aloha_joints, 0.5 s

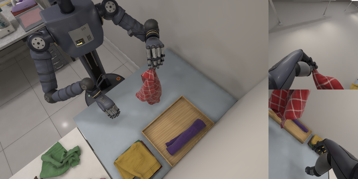R joints 32 24 -43 118 11 -79 38, 542 -66 952, 25 6 -97, 94 24 26, 60, tips 15 9 125, 21 84 125, 4 84 126, -13 84 121, -28 87 110. L joints 45 32 -10 118 50 -56 8, 603 162 1272, 70 -43 -57, -49 30 -82, 0, tips 14 -54 120, 22 -48 125, 2 -47 125, -13 -47 122, -28 -49 110. Torso joints 727. Base. Camera 936 -92 1835, -44 20 -88, 54 84 -8
[0.789, 0.562, -0.176, 2.055, 0.864, -0.973, 0.144, 0.00, 0.014, -0.054, 0.120, 0.022, -0.048, 0.125, 0.002, -0.047, 0.125, -0.013, -0.047, 0.122, -0.028, -0.049, 0.110, 0.551, 0.418, -0.753, 2.059, 0.186, -1.385, 0.664, 0.62, 0.015, 0.009, 0.125, 0.021, 0.084, 0.125, 0.004, 0.084, 0.126, -0.013, 0.084, 0.121, -0.028, 0.087, 0.110, 0.727, 0.000, 0.000, 0.000]

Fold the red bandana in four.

[0.789, 0.563, -0.176, 2.055, 0.865, -0.973, 0.144, 0.00, 0.019, -0.077, 0.105, 0.019, -0.030, 0.116, 0.005, -0.037, 0.119, -0.013, -0.047, 0.122, -0.028, -0.049, 0.110, 0.550, 0.418, -0.753, 2.060, 0.186, -1.385, 0.664, 0.63, 0.015, 0.009, 0.125, 0.021, 0.084, 0.125, 0.004, 0.084, 0.126, -0.013, 0.085, 0.121, -0.028, 0.086, 0.110, 0.727, 0.000, 0.000, 0.000]
